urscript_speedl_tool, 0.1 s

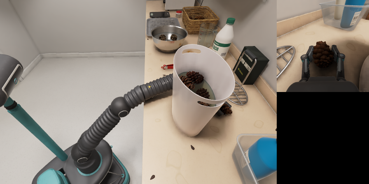R 369 562 428, 57 28 -77, -81 0 -59, 54. Camera 1494, -3 71 71, 100 5 0

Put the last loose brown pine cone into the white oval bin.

speedl(in_tool([0.000, 0.000, 0.000, 0.00, 0.00, 0.00]), a=5)
rq_move(156)
